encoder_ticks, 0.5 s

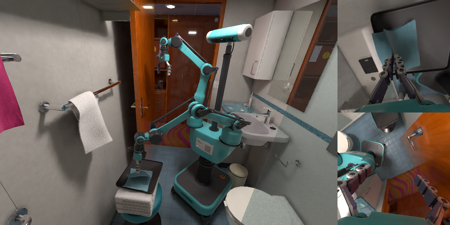R joints 52 -7 52 0 90 -52, 227 -425 1300, 0 0 -100, 0 -100 0, 116. L joints -28 69 120 -3 84 -25, 689 -158 712, 11 1 -99, -80 -60 -9, 3. Torso joints 61. Camera 1061 504 1479, -64 -65 -40, -72 69 3
2637,1963,2644,2049,3072,1459,116,1728,2836,3415,2011,3009,1765,3,61

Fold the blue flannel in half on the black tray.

2637,1963,2644,2049,3072,1459,116,1767,2943,3402,2028,3009,1723,0,61
